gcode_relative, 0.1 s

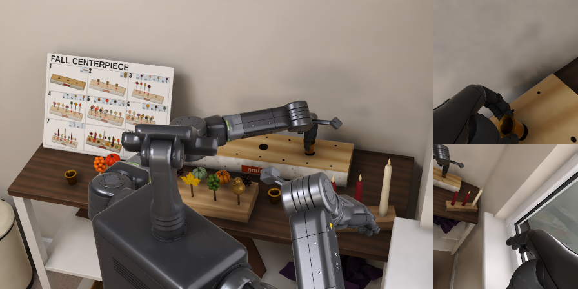R 188 -263 459, 0 0 -100, 100 0 0, 96, tips 15 -12 123, 21 106 124, 4 106 125, -13 107 122, -28 104 102. L 718 243 93, 8 5 -100, -86 -51 -9, 21, tips 16 -26 124, 24 -63 125, 7 -62 125, -10 -43 56, -22 -42 51. Base. Camera -560 -802 1446, 51 58 -63, 72 -69 -6

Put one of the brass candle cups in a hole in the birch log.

T2 G91 G1 X-0.2 Y-0.1 Z-1.5 A0.0 B0.0 C0.0 S6.9
